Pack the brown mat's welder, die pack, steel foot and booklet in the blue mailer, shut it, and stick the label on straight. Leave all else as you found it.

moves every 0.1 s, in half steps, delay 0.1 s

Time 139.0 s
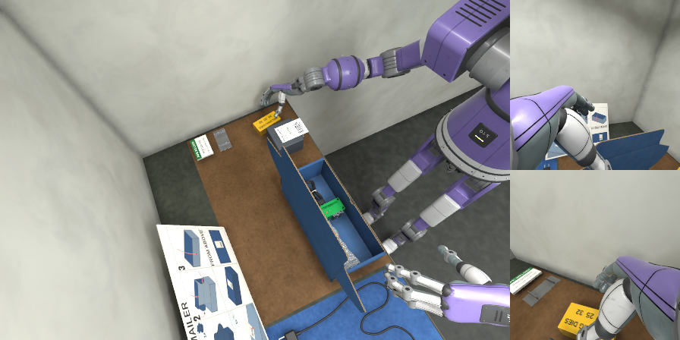C562 R489731439450576458440505580070t515504624i521589626m504589625r488590622e604692449 L557635272461564566592522532096t515512623i521394624m504394625r487393622e654660250

R497510499500502500500
hold
hold
R492522493502500499500t500497500i500503500m500504500r500503500
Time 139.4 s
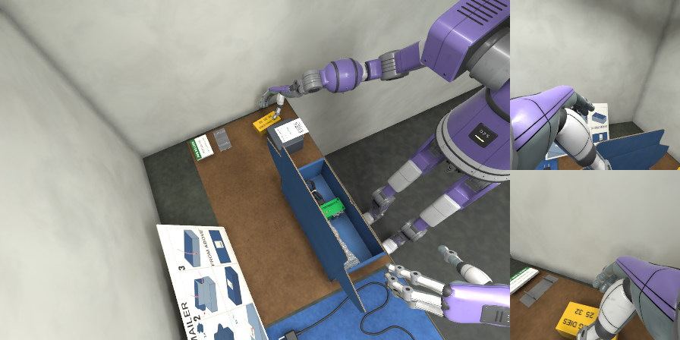C562 R488733439450576458441506581070t515504624i521589626m504589625r488589622e602693448 L557635272461564566592522532096t515512623i521394624m504394625r487393622e654660250

R486544484504500498500t500496500i500504500m500505500r500504500
R485554481
R487548486
R490538492
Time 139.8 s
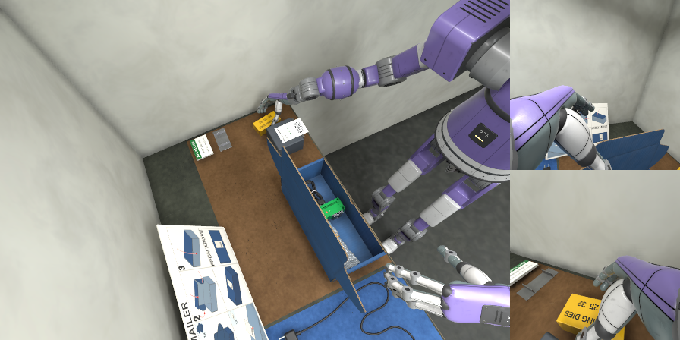C562 R486741436450577459441505581077t515501625i521593626m504593625r488593622e600695443 L557635272462564566592522532096t515512623i521394624m504394625r487393622e654660250

R493528494
R497514497
hold
hold
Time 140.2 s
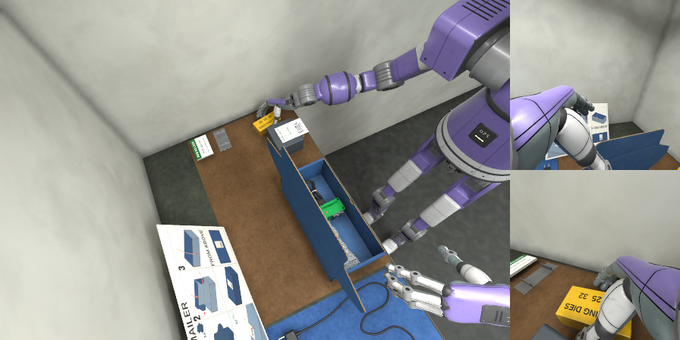C562 R485746435450577459441505581078t515501625i521593626m504594625r488593622e598697440 L557635272462564566592522532096t515512623i521394624m504394625r487393622e654660250

R500500500t500502500i500498500m500497500r500498500
Rt500504500i500496500m500495500r500496500
Rt500504500i500496500m500495500
Rt500504500i500496500m500495500r500496500
Rt500504500i500496500m500495500r500496500
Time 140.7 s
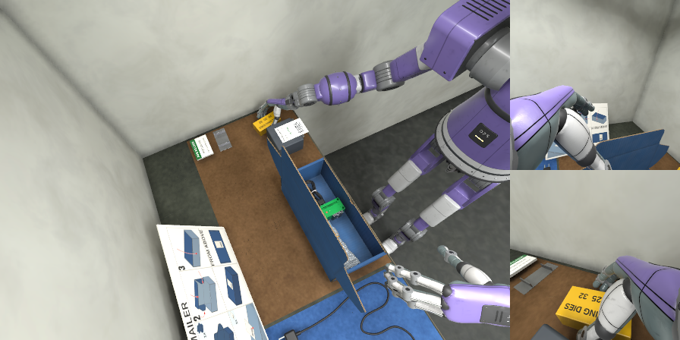C562 R485746435450577459442505581069t515504625i521589626m504589625r488590622e598697440 L557635272462564566592522532096t515512623i521394624m504394625r487393622e654660250

Rt500504500i500496500m500495500r500496500
Rt500504500i500496500m500495500r500495500
Rt500504500i500495500m500495500r500495500
Rt500504500i500495500m500495500r500495500
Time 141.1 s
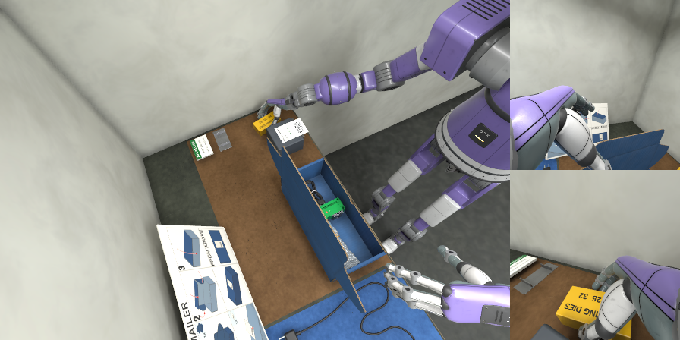C562 R485746435450577459442505581060t515508624i521584625m504582625r488584622e598697440 L557635272462564566592522532096t515512623i521394624m504394625r487393622e654660250

Rt500499500i500495500m500495500r500495500
Ri500495500m500495500r500495500
Ri500495500m500495500r500495500
Ri500495500m500501500r500495500
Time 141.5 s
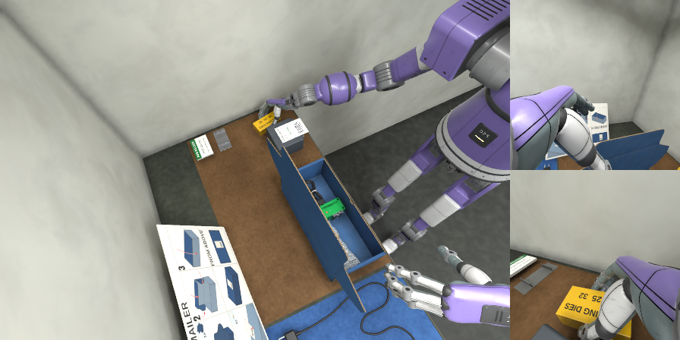C562 R485746435450577459442505581054t515508624i521577626m504577625r488578622e598697440 L557635272462564566592522532096t515512623i521394624m504394625r487393622e654660250

Rt500502500i500499500m500499500r500494500
Rt501514499i500494499m500496499
Rt502527496i500488497m500492498r500496499
Rt502534493i500483496m500491497r500494498
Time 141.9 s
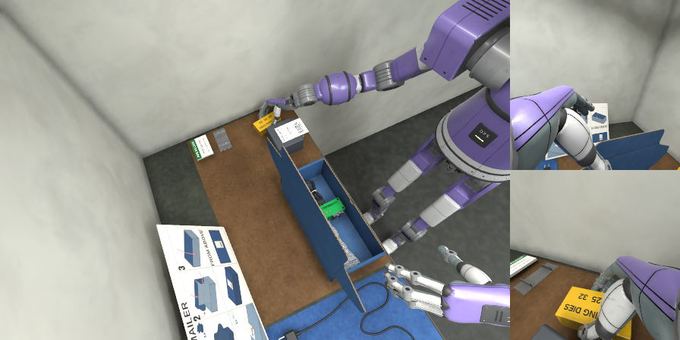C562 R485746435450577459441505581051t515509624i521575625m504575625r488574622e598697440 L557635272462564566592522532096t515512623i521394624m504394625r487393622e654660250

Rt502533494
Rt502534493i499481496m500489497
Rr500495499
hold
R500496500m501490498
R500480500
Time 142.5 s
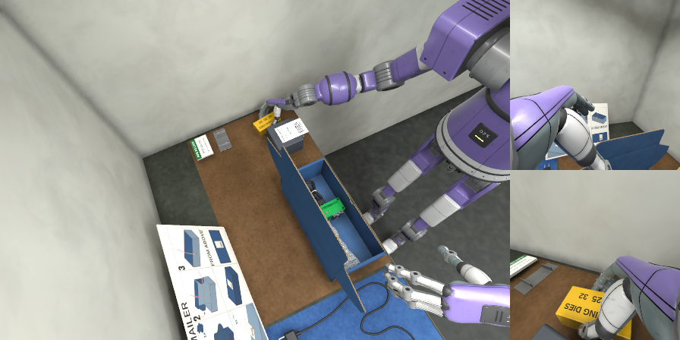C562 R485746435450577459441505581049t516510624i520574625m504574625r487574622e598697440 L557635272462564566592522532096t515512623i521394624m504394625r487393622e654660250

R500458500
R501426497498498501500e504480533
R506408493496494500500
R511404482494488501500t500534493m500489497r501495499
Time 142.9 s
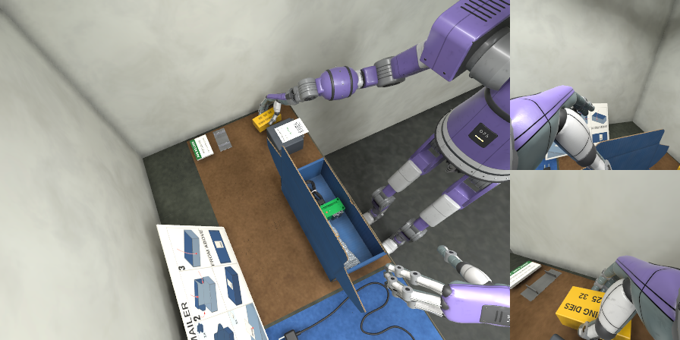C562 R485736435450576458441505580049t516510624i520575625m504575625r487574622e599695443 L557635272461564566592522532096t515512623i521394624m504394625r487393622e654660250

R522418466494482501500
R533430437496470500500
R546440411497460499500e517470543
R554452395497454499500e512468541
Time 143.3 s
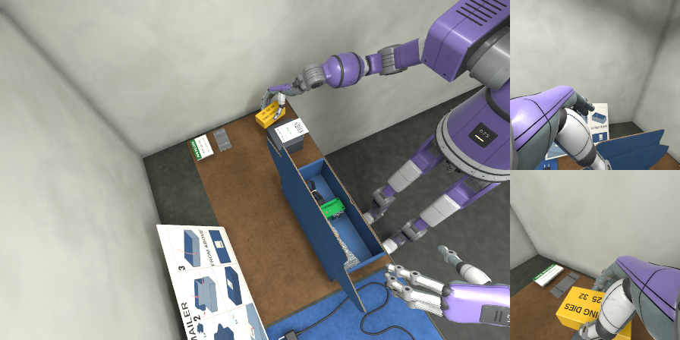C562 R491719425458575449429508570049t515510624i520574625m503575625r487574622e601690451 L557635272462564566592522532096t515512623i521394624m504394625r487393622e654660250

R556464391497452499500
R557466387497452499500
R556470385497452499500
R555472388497456499500
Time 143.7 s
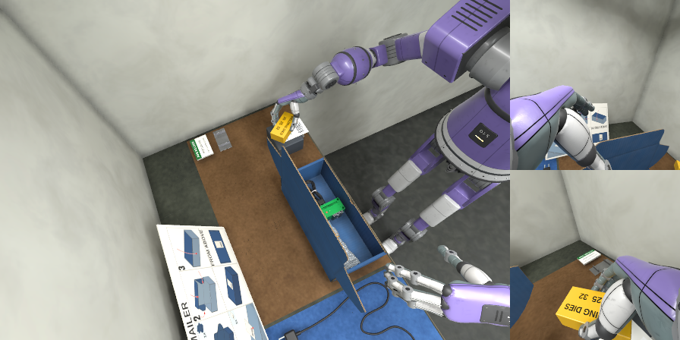C562 R503712402478574437410509543049t515510624i520574625m503575625r487574622e603685458 L557635272462564566592522532096t515512623i521394624m504394625r487393622e654660250

R556476385497460499500e473490503
R556476385498466501500e470498492
R557478382496470502500e469510479
R553478384496474502500
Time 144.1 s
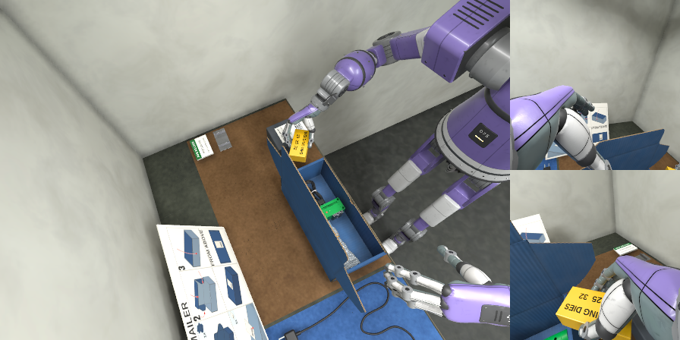C562 R516707378495574433402509518049t515510624i520574625m503575625r487574622e598683458 L557635272462564566592522532096t515512623i521394624m504394625r487393622e654660250

R557486382496478500500
R554482381495482502500
R554488381495484504500
R550490377497482503500
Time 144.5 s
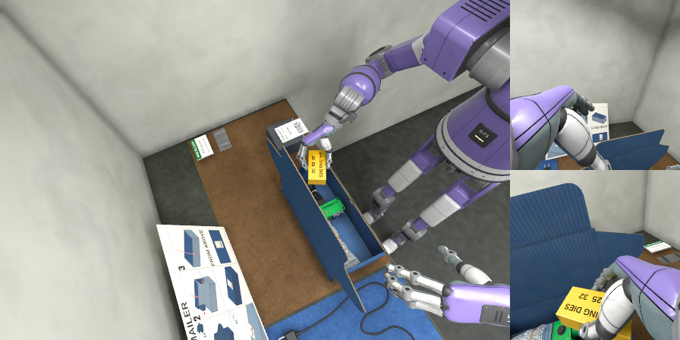C562 R528704354504572431400508503049t515510624i520574625m503575625r487574622e592690448 L557635272462564566592522532096t515512623i521394624m504394625r487393622e654660250

R544492375499478503500
R534496375502474504500
R528502373503468503500
R519508373505460502500
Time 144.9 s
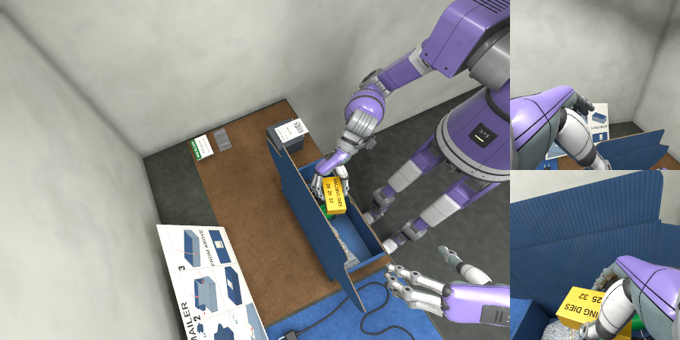C562 R537703328513573432401505486049t515510624i520574625m503575625r487574622e586698430 L557635272462564566592522532096t515512623i521394624m504394625r487393622e654660250

R511514383506458504500
R506522405506464504500
R503528433505474502500
R501532462503486501500
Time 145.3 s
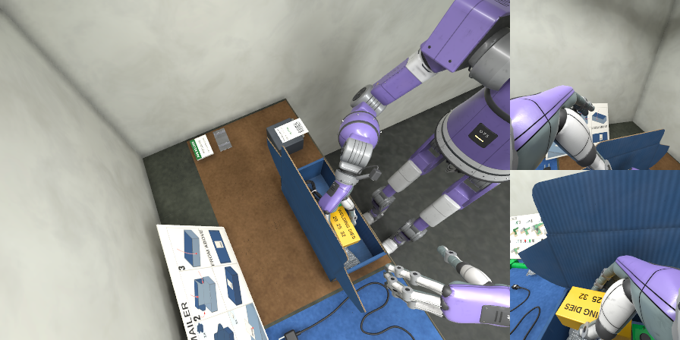C562 R540707306529576442408505461049t515510624i520574625m503575625r487574622e575697411 L557635271462564566592522532096t515512623i521394624m504394625r487393622e654660250

R500532480500492500500
R500522496
R498508501
hold
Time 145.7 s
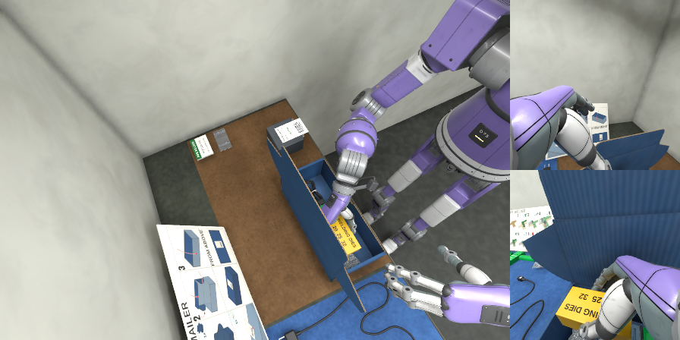C562 R541713302532577444411505456049t515510624i520574625m503575625r487574622e574697407 L557635272462564566592522532096t515512623i521394624m504394625r487393622e654660250

hold
R503518501497500503500
R505538502497500508500
R505554502
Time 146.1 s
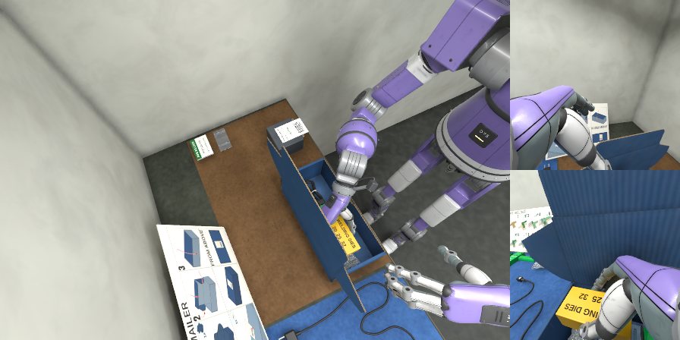C562 R541715302531576443410503456049t515510624i520574625m503575625r487574622e575697408 L557635272462564566592522532096t515512623i521394624m504394625r487393622e654660250

R503556501497500503500e515506509
R500558500
R499552503
R501546502
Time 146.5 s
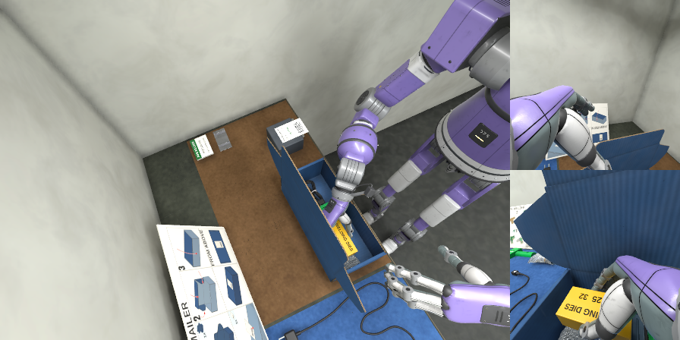C562 R541727302529576442410500455049t515510624i520574625m503575625r487574622e579699410 L557635272461564566592522532096t515512623i521394624m504394625r487393622e654660250

R500534500
R500524500t500534493i501482496m501489497
R500516500
R501510502
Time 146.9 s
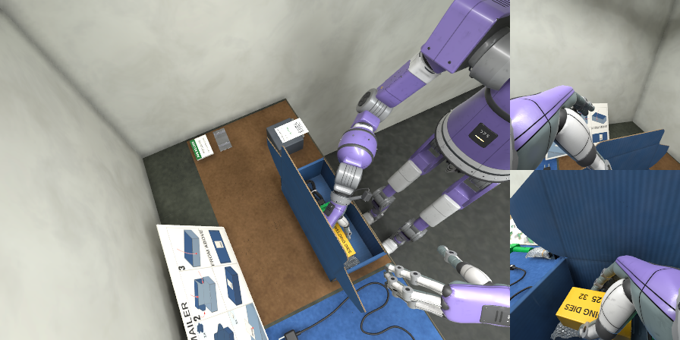C562 R541734302529576442411500455049t515510624i521574625m504575625r488574622e581700409 L557635272462564566592522532096t515512623i521394624m504394625r487393622e654660250

hold
hold
hold
Rt499518498i500491498m500494499r500498500
R501500502t499500500i500499500m500499500r500499500
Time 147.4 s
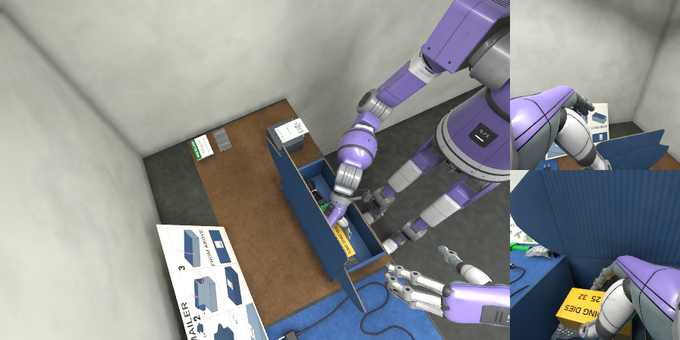C562 R541735302529577442410500456049t515510624i521574626m504575625r488574622e581700409 L557635272462564566592522532096t515512623i521394624m504394625r487393622e654660250

R503500501t500499500i500501500m500501500r500501500
R503498501t500499500i500502500m500502500r500502500
R503494501t501499500i500503500m500503500r500503500
R503492501t501498500i500503500m500503500r500503500
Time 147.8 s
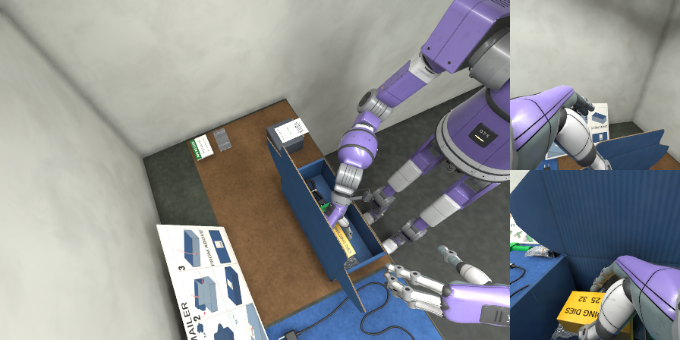C562 R542735302529576442410500456054t514507624i522577626m504577626r488576622e582700409 L557635272462564566592522532096t515512623i521394624m504394625r487393622e654660250

R503476501t500495500i500509500m500509500r500510500
R503456501t500493500i500513500m500512500r500513500
R506434504t500497500
R510418507
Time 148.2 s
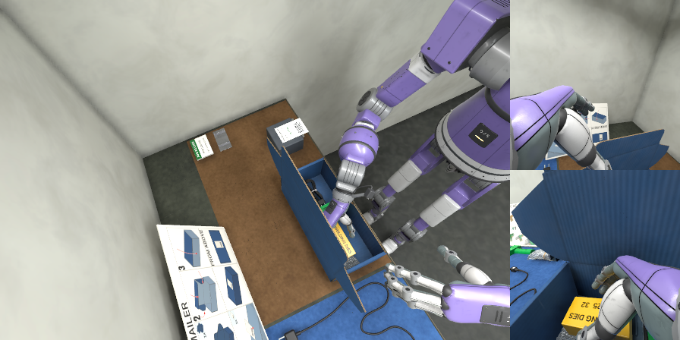C562 R542728303529576442410500456071t515502624i522588626m504587626r488588622e581700410 L557635272462564566592522532096t515512623i521394624m504394625r487393622e654660250

R508414512500504500500t500502500i499501500
R503422521502510499500
R495440553502526499500e508500527
R485460588503542497500
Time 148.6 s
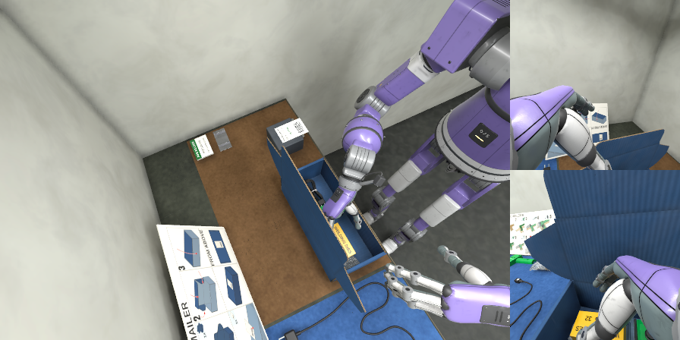C562 R543711306525577441408500461072t515503624i521591626m504590626r488590622e579699411 L557635272462564566592522532096t515512623i521394624m504394625r487393622e654660250

R475480614503554497500
R464496619505558498500
R456508621507556497500
R449514620509556496500
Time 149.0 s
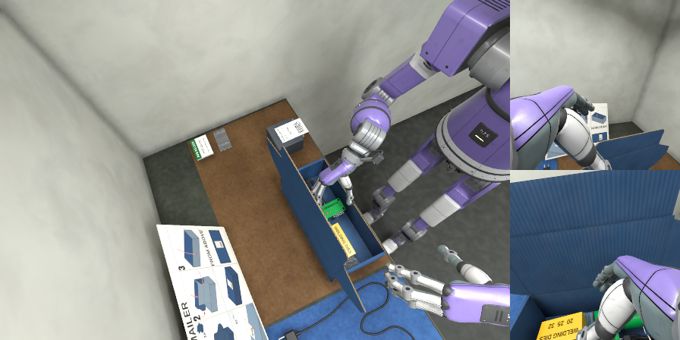C562 R536708330503578437400503498072t515503624i521591626m504590626r488590622e588701422 L557635272461564566592522532096t515512623i521394624m504394625r487393622e654660250

R448518618509556496500e530500533
R447522620509558496500e527500525
R444522619509558496500e523500516
R445522617507560497500e520502504
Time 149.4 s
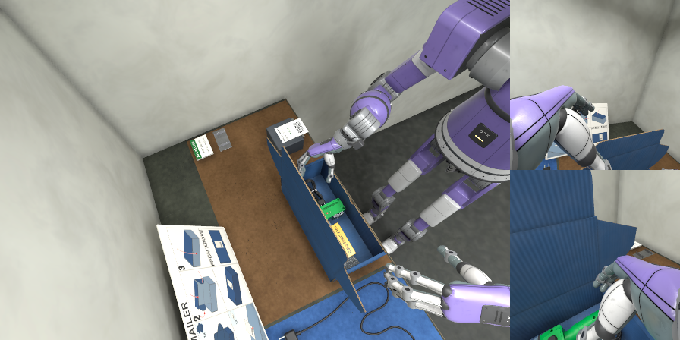C562 R524711354482581445407505538072t515503624i521591626m504590626r488590622e595701429 L557635272462564566592522532096t515512623i521394624m504394625r487393622e654660250

R445524617507560497500e513504501
R446528619507560497500e507504497
R445524612504556500500e501504493
R448520604503552503500e499502492
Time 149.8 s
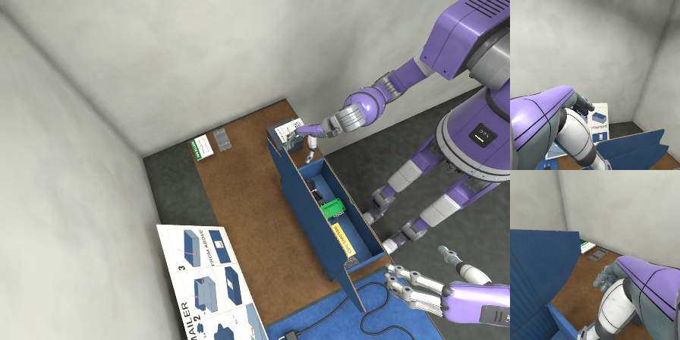C562 R512715379463584460431504572072t515503624i521591626m504590626r488590622e598701430 L557635272462564566592522532096t515512623i521394624m504394625r487393622e654660250

R460518582503540501500e494502492
R472512559503528501500e495500494
R486508528503514501500
hold
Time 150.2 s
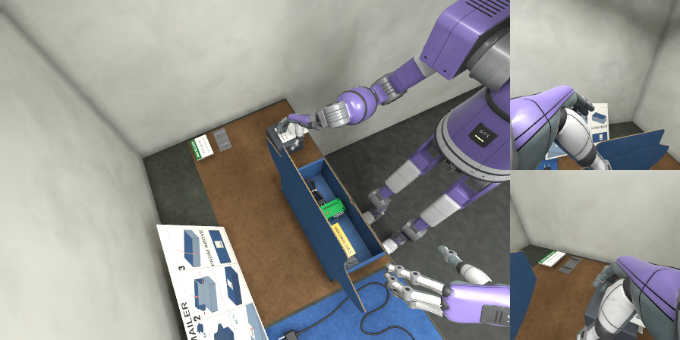C562 R504718394454584471451503587072t515503624i521590626m504590626r488591622e597702429 L557635272461564566592522532096t515512623i521394624m504394625r487393622e654660250

hold
hold
hold
B502497501
B505491503
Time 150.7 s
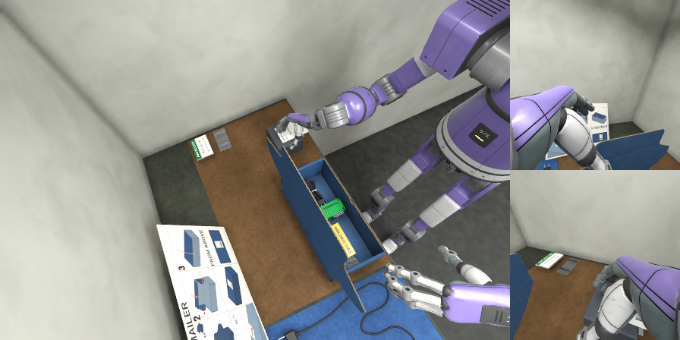C562 R504719395453584472452502588072t515503624i521590626m504590626r488591622e597702428 L557635272462564566592522532096t515512623i521394624m504394625r487393622e654660250

R498502501 B509484505
B512478506
B515474507
B517469509
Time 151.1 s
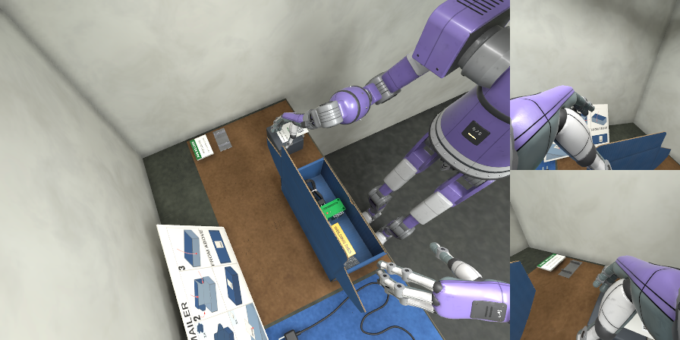C562 R498719396453584472451502587072t515503624i521590626m504590626r488591622e590702431 L553635274461564566592522533096t515512623i521394624m504394625r487393622e650660253

B519467510
B520465511
B520464511
B520463511
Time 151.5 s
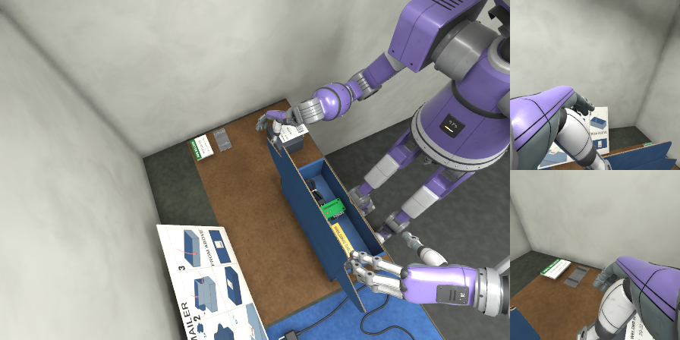C562 R484719399454584470448502586072t515503624i521590626m504590626r488591622e575702437 L541635279459564565591522536096t515512623i521394624m504394625r487393622e639660260

B519466510
B518468509
B516472508
B513477507
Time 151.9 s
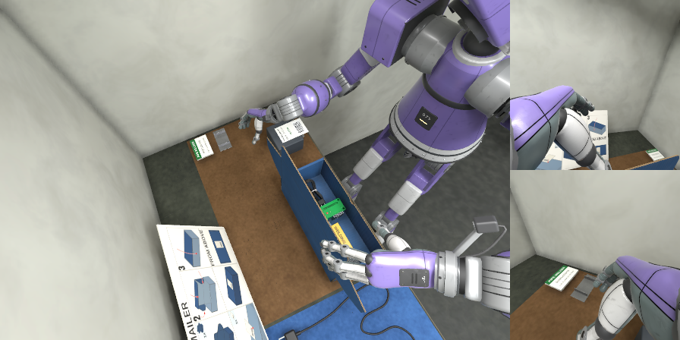C562 R468719403455584469446502584072t515503624i521590626m504590626r488591622e558702443 L529635284457564563590522538096t515512623i521394624m504394625r487393622e628660269

B510482506
B506488504
B503494502
hold
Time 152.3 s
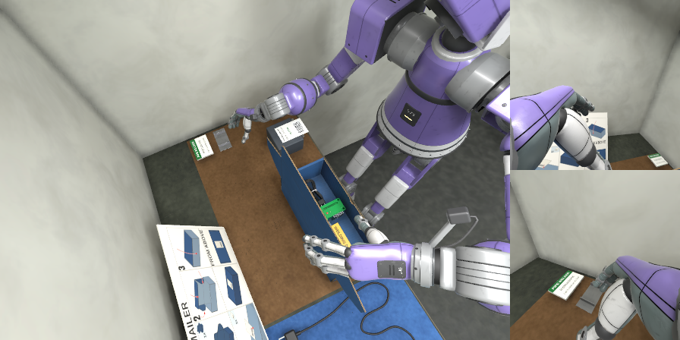C562 R459719404456584468444502583072t515503624i521590626m504590626r488591622e549702446 L522635286456564563589522540096t515512623i521394624m504394625r487393622e621660273

hold
hold
hold
hold
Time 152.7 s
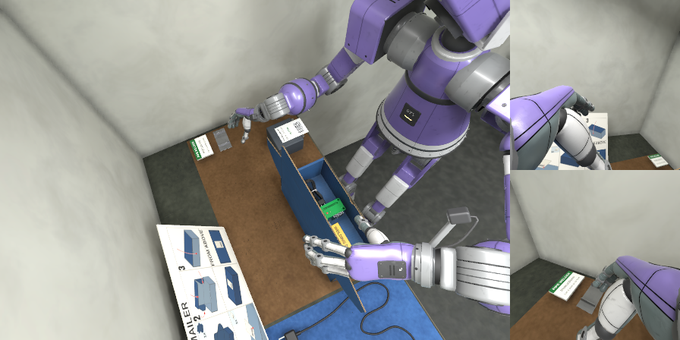C562 R459719404456584468444502583072t515503624i521590626m504590626r488591622e548702446 L523635286456564563589522540096t515512623i521394624m504394625r487393622e621660273

R483502510504506494500t500495500i500505500m500505500r500505500
R464506523510512489500t500494500i500506500m500507500r500507500
R441510535516520486500t500495500
R427518546519526483500
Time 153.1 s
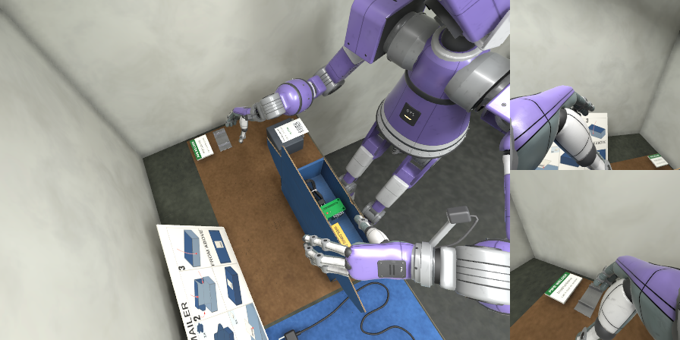C562 R455719406458586472448502585081t515499624i521595626m504594626r488595622e545701444 L523635286456564563589522540096t515512623i521394624m504394625r487393622e621660273

R423524548518524472500
R432528544516516462500
R447536533511508462500e423458471
R462542524508504470500
